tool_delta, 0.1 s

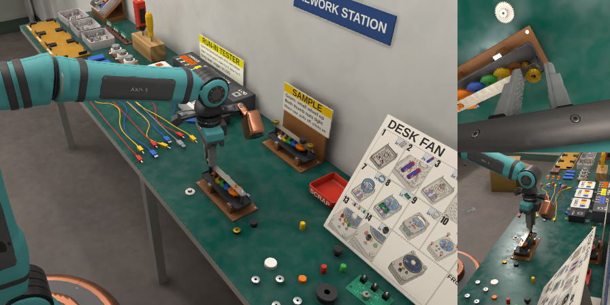R -53 754 985, 0 100 0, -33 -1 95, 27. Camera 1639, 0 60 80, 100 0 0

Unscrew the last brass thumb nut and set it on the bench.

R500499500501500572500
